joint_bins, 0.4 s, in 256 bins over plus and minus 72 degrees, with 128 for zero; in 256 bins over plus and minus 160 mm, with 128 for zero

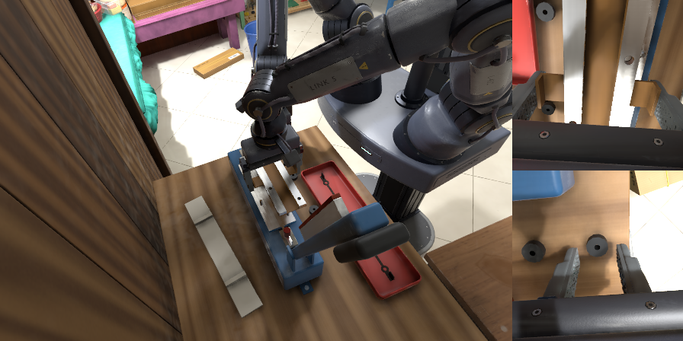R joints -11 34 7 124 -43 36 62, 357 -115 42, 0 -1 -100, -13 -99 1, 38. L joints -11 39 15 95 -33 60 -54, 465 64 124, -1 0 -100, 99 -13 -1, 103. Torso joints 514. Base. Camera 658 457 666, -24 -60 -76, -88 47 -10

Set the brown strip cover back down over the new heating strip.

128 128 128 128 128 128 128 88 127 136 127 121 126 126 128 216 128 128 128 128
